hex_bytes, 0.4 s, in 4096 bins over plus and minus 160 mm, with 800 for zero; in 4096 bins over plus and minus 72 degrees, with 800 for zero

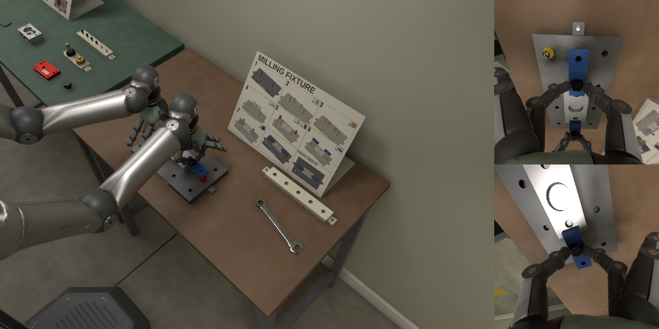R -171 1065 800, 0 100 0, 85 0 52, 17, tips 0 -19 145, 23 101 131, 0 16 146, -23 102 129. L -286 1065 910, 1 100 -1, 72 0 69, 18, tips 0 19 145, 23 -101 131, 0 -16 146, -23 -98 133. Base. Camera 1158, 0 81 59, 100 0 0

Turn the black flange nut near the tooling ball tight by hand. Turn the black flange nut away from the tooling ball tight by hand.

7FC7FF806802800A03FE480083E7E480078985B8007A67E28007988577FE7FA80A803803A02FEF8007D17F680086085480082D7F4800870860800800800
